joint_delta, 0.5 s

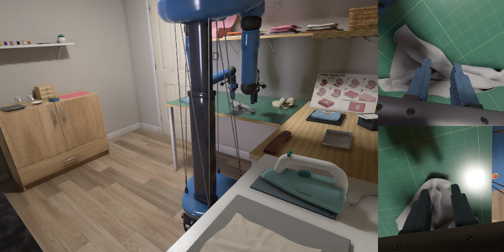R joints -20 -5 109 -2 -101 -70, 400 -110 904, 7 -1 -100, -100 2 -7, 32. L joints -22 -3 108 -1 -101 -25, 410 86 911, 8 -1 -100, 72 69 5, 32. Torso joints 786. Base. Camera -1204 -838 1380, 70 62 -36, 64 -76 -6

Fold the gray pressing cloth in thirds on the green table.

R490512449500527637500 L450474483503530351500 B500500500
